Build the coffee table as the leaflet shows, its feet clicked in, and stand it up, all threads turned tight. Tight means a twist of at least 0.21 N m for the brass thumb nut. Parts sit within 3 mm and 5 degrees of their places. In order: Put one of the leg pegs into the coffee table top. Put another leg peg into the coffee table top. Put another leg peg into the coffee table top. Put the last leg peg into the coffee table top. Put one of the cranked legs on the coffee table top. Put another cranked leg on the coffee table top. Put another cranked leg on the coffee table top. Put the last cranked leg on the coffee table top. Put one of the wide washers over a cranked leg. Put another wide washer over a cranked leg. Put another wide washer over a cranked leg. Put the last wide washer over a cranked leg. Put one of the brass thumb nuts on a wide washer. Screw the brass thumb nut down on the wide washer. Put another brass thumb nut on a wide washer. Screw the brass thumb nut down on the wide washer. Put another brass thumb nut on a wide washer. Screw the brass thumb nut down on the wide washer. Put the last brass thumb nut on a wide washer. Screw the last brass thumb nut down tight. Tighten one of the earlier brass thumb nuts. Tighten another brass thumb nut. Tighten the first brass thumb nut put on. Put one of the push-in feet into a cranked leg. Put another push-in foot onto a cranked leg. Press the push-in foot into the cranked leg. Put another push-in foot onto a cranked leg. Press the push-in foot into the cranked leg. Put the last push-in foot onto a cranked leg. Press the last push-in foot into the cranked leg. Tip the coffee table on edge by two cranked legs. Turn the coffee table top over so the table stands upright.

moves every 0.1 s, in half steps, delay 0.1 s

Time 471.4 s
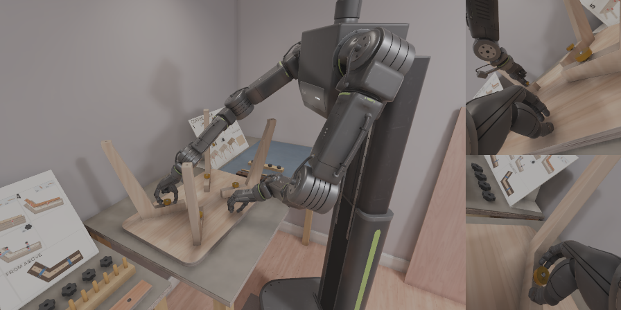C523 R437634452500600499400500504040t512513604i520566605m505566605r491535554l482532550e505553494 L502643451467594509591534477010t512470605i517448606m503448605r489448602l477446592e542578371

R492510500502434498500 Lt497528500
R492510500500428498500 L496524491
R490510500500428500500e477458530
R489508502500432500500e477458520 L498522491
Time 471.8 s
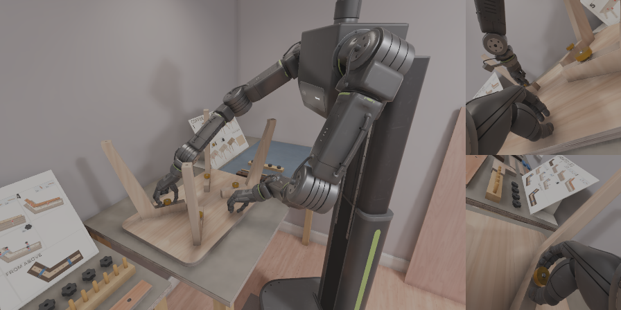C523 R437635452501600500408501461040t512513604i520566605m505566605r491534555l482532550e502549498 L502643451467594509591534477011t513472603i517448606m503448605r489448602l477446592e542578371

R487506501502438500500e487472514
R485504501502446500500e503498515
R486506499500454502500e511514517
Re510512519
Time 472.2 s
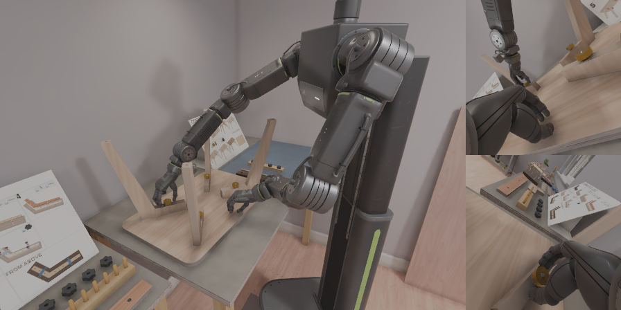C523 R436634453500600501424501435040t512513604i520566605m505566605r491534555l482532550e501547497 L502643450467594509591534477011t513472603i517448606m503448605r489448602l477446592e542578371

R490508498500484500500
R490506498500494500500 Lt497526502
R492508498 L500522492
hold
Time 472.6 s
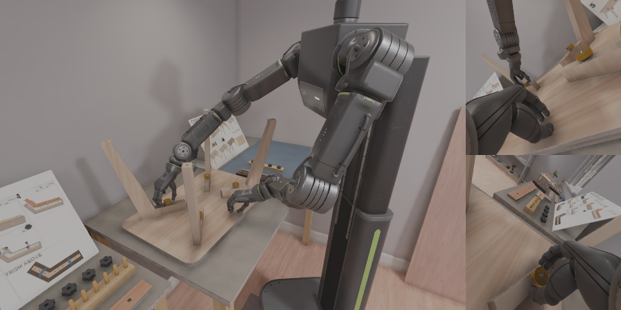C523 R436634453500600501431500428040t512513604i520566605m505566605r491534555l482532550e502549495 L502643450467594509591534477012t513472603i517448606m503448605r489448602l477446592e542578371

Rt500501500i500499500m500498500
Rt500505500i500495500m500495500 Lt497525502
hold
Ri500496500m500495500
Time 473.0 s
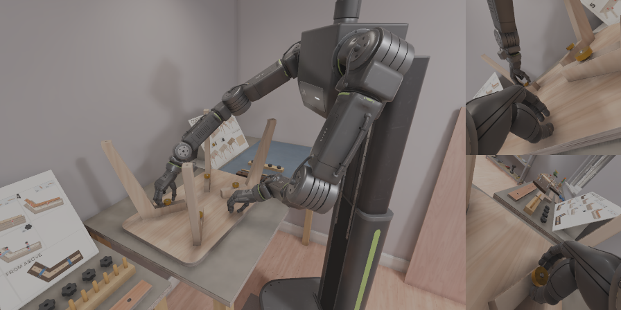C523 R436634453500600501431500428035t512515604i520563605m505563605r491534555l482532550e502549496 L502643450467594509591534477011t513472603i517448606m503448605r489448602l477446592e542578371

Rt500503500i500496500m500495500
Rt500503500i500496500m500495500 L497522493
Rt500503500i500496500m500495500
Rt500503500i500496500m501500500
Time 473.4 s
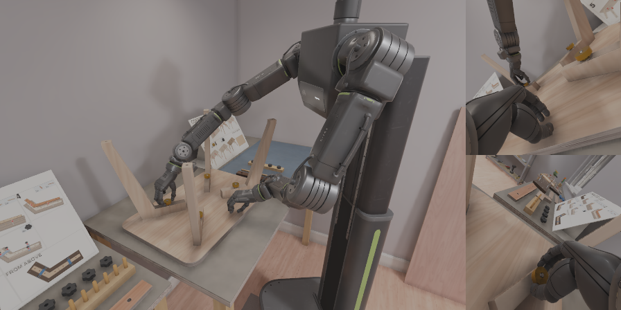C523 R436634453499600501431500428025t512519604i520557605m505557606r491534555l482532550e502549496 L502643450467594509591534477011t513472603i517448606m503448605r489448602l477446592e542578371

Rt500499500i500496500
Rt501504500i500499500m500496499 Lt498525503
Rt502522493i499491497m499487495r500500498l500501499
Rt504534486i498484494m499482492l501500498
Rr500500497 L498524491
Rt505533486i497483494m499481492l501501498
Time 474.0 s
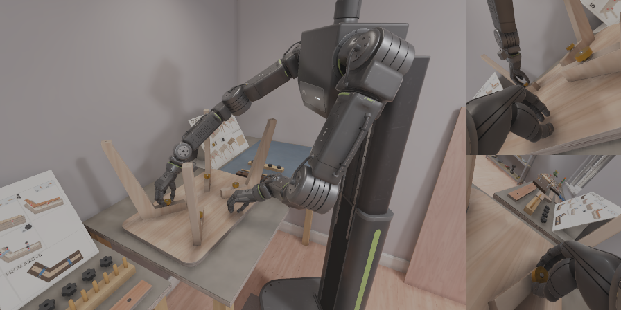C523 R436634453499600501431500428021t512522604i520556605m505556605r491534554l482533549e502549496 L502643451467594509591534477011t512472604i517448606m503448605r489448602l477446592e542578371

Rt505536482i497480492m499479490r500500498l501500498 L498524491t499525502
Rt506538480i497479492m499478490r500500498 L498522491
Rt507540478i497478491m499478489r500500498l500500498
Rt507542476m499477488r500500498l500500498
Rr500500498
R491508496500502498500i495478490r500501498l500501498
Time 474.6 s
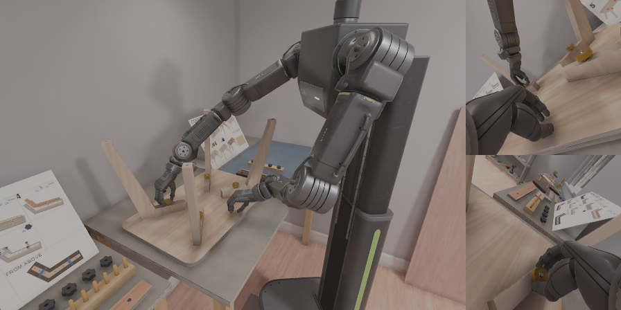C523 R436634453500600501430500428020t512522604i522555605m504555605r492534550l482533545e502549496 L502643450467594509591534477011t513472604i517448606m503448605r489448602l477446592e542578371

R490508498500506498500t507540477i495479491m501479489r500501498
R488508499500510500500t506534483i493485494m501482491 Lt499525501
R486508499500514500500t508536481m502480490r500501499l500501499
R486508499500516500500t509540477i493485493m504478488
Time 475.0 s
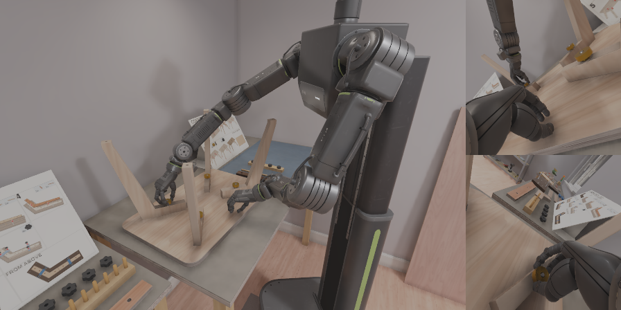C523 R437634453500600501429501430017t510523604i524550604m500554605r492535548l482534544e502549496 L502643450467594509591534477011t513472604i517448606m503448605r489448602l477446592e542578371

R484508501500518500500t511541476i495482492m502476487r500501499
R484508501500518500500i495481491r500501499 L499522494
R484508501500514500500t512541476 L499522494
R484508501500510500500 L499524494t498524503
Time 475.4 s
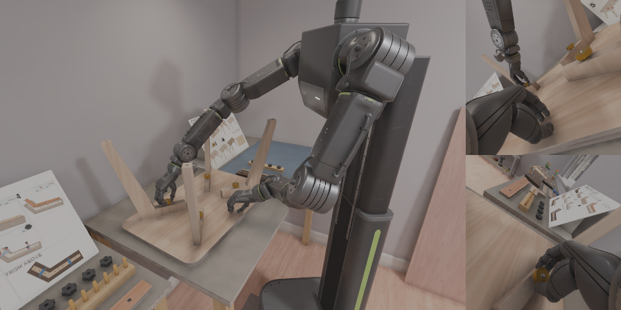C523 R437634453500600500423500437018t508523603i522552604m505556606r492536547l482535543e501546496 L502644450467594509591535477011t513472603i517448606m503448605r489448602l477446592e542578371

R486508499500508500500
R486508499500506500500t512541475i491482491
R486508499500506500500 Lt499525503
R486510499500508498500
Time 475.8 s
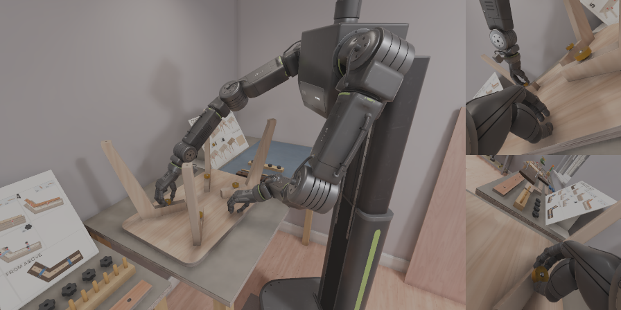C523 R436634453499600500419500441018t509523603i524551604m506557606r492536547l482535543e500544496 L502644450467594509591534477010t513471603i517448606m503448605r489448602l477446592e542578371

R483510502500512498500t516542475m498474486 Lt499526503
R483508504500514498500t518542475i498482492
R482508506500512500500 Lt499527503
R481508512502510500500t499528482i499485493m498474487
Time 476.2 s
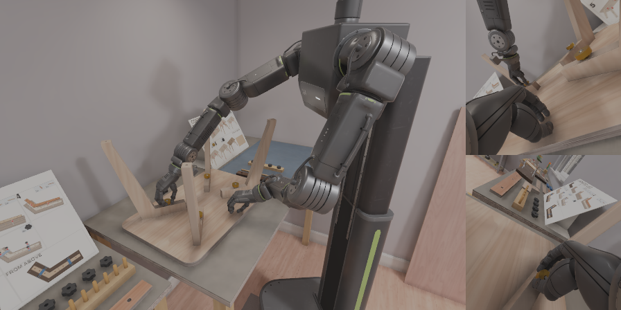C523 R437634451500600499417500444001t520537600i518546602m506555605r492536547l482535543e499544495 L502644450467594509591535477010t514470603i517448606m503448605r489448602l477446592e542578371

R489508512502508498500t497520487i496482492 Lt497527503
R492508510502508498500t497520487i495481492m497477488
Rt499521486i497479491m498476487 L499522494t496527502
Rt499521484i497478490m498475486 Lt495527502
